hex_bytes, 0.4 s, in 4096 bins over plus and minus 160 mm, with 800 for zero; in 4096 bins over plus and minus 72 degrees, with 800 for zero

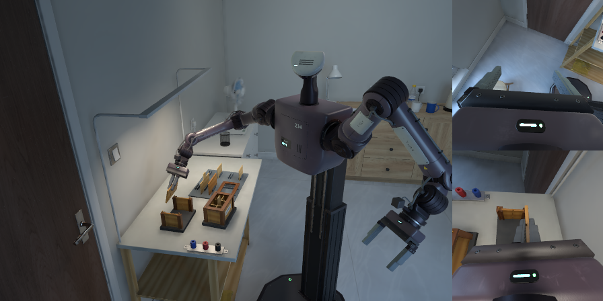R -323 859 1468, -35 66 -66, -93 -26 24, 6. L 413 678 742, -66 73 -18, -17 8 98, 110. Base. Camera 1055, -2 41 91, 100 4 0

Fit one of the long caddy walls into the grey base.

8F37FC9327FF7F57F8FEE7FF8047FC800800800000800800800
